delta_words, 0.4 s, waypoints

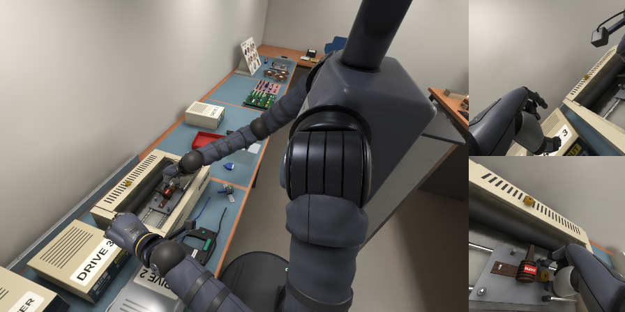R -187 705 621, 0 100 0, -80 0 59, 0, tips 3 36 124, 28 58 126, 7 44 70, -10 41 63, -21 41 57. L -255 584 339, -51 82 25, 64 56 -52, 40, tips 15 -9 124, 15 -84 126, 6 -44 74, -10 -40 66, -22 -39 60. Base. Camera 764, 6 63 77, 100 -10 0

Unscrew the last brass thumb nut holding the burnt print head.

R right 0 tipaway 0 open 12t512492500i489508499m500500500r500500499l500500500 L right 0 close 1t500501500i500499500m500500500r500500500l500500500 B500500500
